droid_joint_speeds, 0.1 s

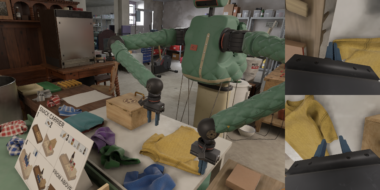R joints 86 16 -109 101 -98 71 -102, 675 116 112, 0 0 -100, 15 -99 0, 42. L joints 88 63 -121 103 80 -58 51, 690 455 22, 0 0 -100, 15 -99 0, 2. Torso joints 786. Camera 1325 798 616, -60 -72 -35, -77 63 2

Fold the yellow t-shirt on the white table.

[-0.01, 0.10, -0.05, 0.25, -0.11, -0.01, 0.17, 0.62, 0.00, 0.00, 0.00, -0.01, 0.01, 0.00, -0.01, 1.00, 0.000]
